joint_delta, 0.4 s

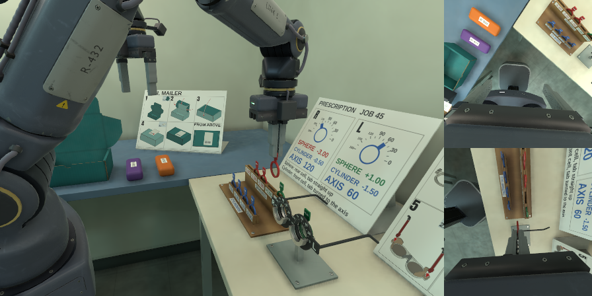R joints 26 27 23 81 -31 74 -54, 499 -354 201, 0 0 -100, 84 -54 0, 2. L joints -47 27 -2 82 -13 86 47, 377 -28 327, 0 0 -100, 0 -100 0, 110. Torso joints 522. Base. Camera 25 -614 383, 71 63 -31, 66 -75 -1

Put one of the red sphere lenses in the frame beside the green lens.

R594442483567526452405498 L500500500500500500500500 B500500500
